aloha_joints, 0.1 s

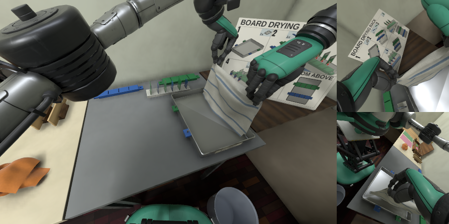R joints 87 64 -47 105 124 -101 -60, 441 -227 164, 0 0 -100, -32 95 0, 0, tips 18 39 123, 23 55 124, 4 45 125, -10 43 56, -22 42 51. L joints 117 -9 -81 36 105 -69 -26, 633 -169 179, 0 0 -100, -32 95 0, 0, tips 13 -40 122, 25 -48 125, 5 -54 123, -10 -43 56, -22 -42 51. Torso joints 124. Base. Head 1 32. Camera 215 2 370, 65 2 -76, 2 -100 -1
[2.050, -0.162, -1.407, 0.632, 1.840, -1.210, -0.452, 0.00, 0.013, -0.040, 0.122, 0.025, -0.048, 0.125, 0.005, -0.054, 0.123, -0.010, -0.043, 0.056, -0.022, -0.042, 0.051, 1.520, 1.122, -0.816, 1.836, 2.156, -1.762, -1.045, 0.00, 0.018, 0.039, 0.123, 0.023, 0.055, 0.124, 0.004, 0.045, 0.125, -0.010, 0.043, 0.056, -0.022, 0.042, 0.051, 0.124, 0.000, 0.000, 0.000, 0.025, 0.565]

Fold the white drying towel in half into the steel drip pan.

[2.075, -0.194, -1.388, 0.570, 1.844, -1.241, -0.471, 0.00, 0.017, -0.049, 0.119, 0.021, -0.039, 0.121, 0.005, -0.053, 0.122, -0.010, -0.042, 0.056, -0.021, -0.041, 0.051, 1.547, 1.105, -0.806, 1.816, 2.165, -1.791, -1.023, 0.00, 0.017, 0.050, 0.119, 0.022, 0.050, 0.122, 0.005, 0.039, 0.120, -0.010, 0.043, 0.056, -0.021, 0.041, 0.052, 0.124, 0.000, 0.000, 0.000, 0.025, 0.565]
